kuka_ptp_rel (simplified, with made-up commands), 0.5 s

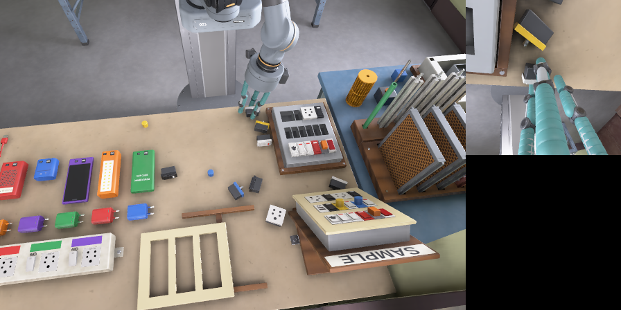R joints -17 -5 27 124 -30 42 -32, 493 95 22, -1 -21 -98, 85 -51 10, 36. Torso joints 639. Base. Camera 1081 -36 773, -49 7 -87, 13 99 1

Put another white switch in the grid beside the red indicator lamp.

PTP_REL {A1 2.63, A2 2.55, A3 -0.28, A4 -5.84, A5 0.91, A6 7.27, A7 0.59}
GRIP(27.0)
